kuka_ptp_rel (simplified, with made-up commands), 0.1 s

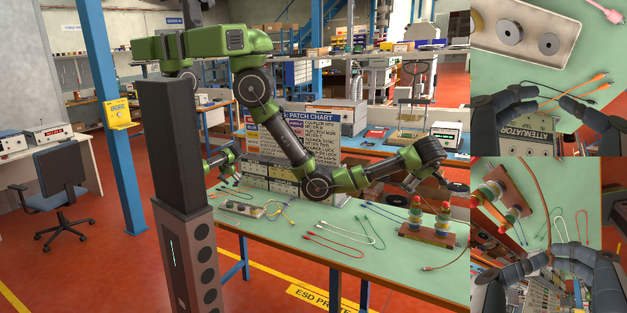R joints 52 24 90 48 -88 155, 511 -545 294, 18 42 -89, -98 15 -13, 3, tips 0 -8 126, 12 11 130, -12 12 132. L joints 2 -18 112 -43 -97 -65, 372 319 111, 25 12 -96, -43 90 1, 26, tips 0 22 129, 12 -21 131, -12 -21 131. Torso joints 816. Base. Camera -623 -970 838, 59 74 -33, 76 -65 -9

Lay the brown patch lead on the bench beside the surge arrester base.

R: PTP_REL {A1 -1.43, A2 -0.89, A3 -2.21, A4 -2.68, A5 4.03, A6 0.20}
R: GRIP(0.0)
